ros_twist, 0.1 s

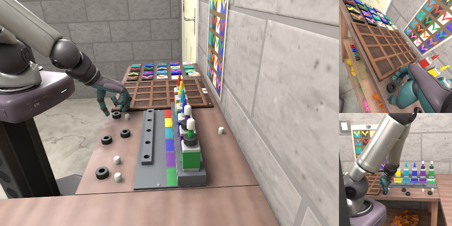R 378 69 22, 0 0 -100, 61 79 0, 39, tips 15 20 124, 24 73 125, 6 74 125, -10 40 66, -21 39 60. Base. Camera 797 -510 370, -32 82 -47, 94 34 -4

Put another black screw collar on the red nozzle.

twist: {linear: {x: 0.004, y: 0.001, z: -0.017}, angular: {x: 0.00, y: 0.00, z: 0.00}}
gripper: {position: 0.031}
thumb: {thumb_x: 0.001, thumb_y: 0.016, thumb_z: 0.000}
index: {index_x: 0.000, index_y: -0.024, index_z: 0.000}
middle: {middle_x: -0.001, middle_y: -0.024, middle_z: 0.000}
ring: {ring_x: 0.000, ring_y: 0.000, ring_z: 0.000}
little: {little_x: 0.000, little_y: 0.000, little_z: 0.000}
cmd_vel: {linear: {x: 0.000, y: 0.000}, angular: {z: 0.00}}
